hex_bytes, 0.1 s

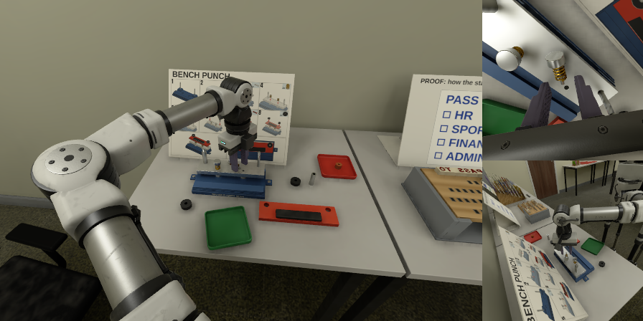R -5 447 516, 4 100 -3, 68 0 74, 32. Base. Head 5 40. Camera 516, 0 64 77, 100 0 0

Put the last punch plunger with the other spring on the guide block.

8618077E880E7517FCB49800800800800800
